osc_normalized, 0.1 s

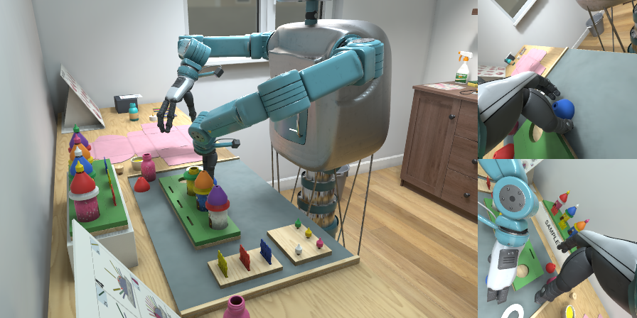R 489 -40 204, 0 0 -100, 87 50 0, 96, tips 16 -12 123, 21 104 125, 4 107 125. L 417 5 33, 0 0 -100, 26 96 0, 59, tips 15 -10 124, 21 -84 125, 4 -85 125. Base. Camera 753 1012 520, -37 -85 -37, -92 40 -1

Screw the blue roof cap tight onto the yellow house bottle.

[0.000, 0.000, 0.000, 0.000, 0.000, 0.000, -1.00, 0.000, 0.000, 0.000, 0.000, 0.000, 0.000, 0.000, 0.000, 0.000, -0.001, 0.000, -0.022, 0.000, 0.000, 0.000, -0.25, 0.000, 0.000, 0.000, 0.000, 0.000, 0.000, 0.000, 0.000, 0.000, 0.000, 0.000, 0.000]
